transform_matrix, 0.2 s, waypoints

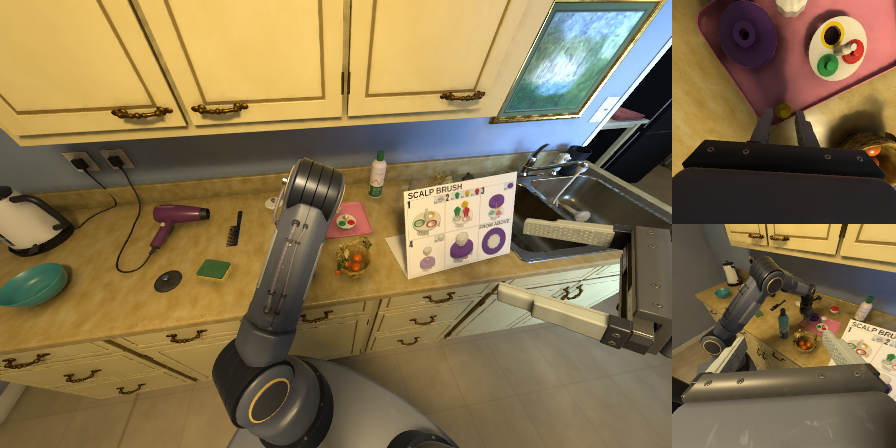R 278 -98 1383, 26 89 -38, 96 -27 4, 110. L 563 344 977, 9 0 -100, 3 -100 0, 32. Base. Head 25 46. Camera 45 34 1595, 63 30 -71, 43 -90 0
right matrix: 0.069 0.963 0.261 0.278 0.377 -0.267 0.887 -0.098 0.923 0.037 -0.382 1.383; gripper: 0.110
left matrix: 0.996 0.026 0.087 0.563 0.026 -1.000 0.002 0.344 0.087 0.001 -0.996 0.977; gripper: 0.032
base: 0.000 0.000 0.000
head: 0.443 0.795

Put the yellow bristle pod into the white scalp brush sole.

right matrix: 0.068 0.963 0.262 0.278 0.378 -0.268 0.886 -0.097 0.923 0.038 -0.382 1.383
left matrix: 0.996 0.025 0.086 0.563 0.025 -1.000 0.001 0.345 0.086 0.001 -0.996 0.961
